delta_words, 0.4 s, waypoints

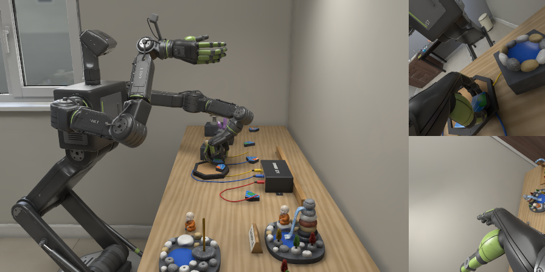R 31 44 1301, 89 -15 43, 46 23 -86, 96, tips 15 -12 123, 21 106 124, 4 106 125, -13 107 122, -28 104 102. L 48 543 1545, -2 100 -2, 100 2 1, 35, tips 15 -20 124, 24 -69 125, 6 -72 125, -10 -42 57, -22 -41 52. Base. Camera 579, 0 27 96, 100 1 0

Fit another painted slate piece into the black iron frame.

R right 0 L right 1 down 2 away 1 close 15t500493499i499503500m500503499r500500500l501501501 B500500500
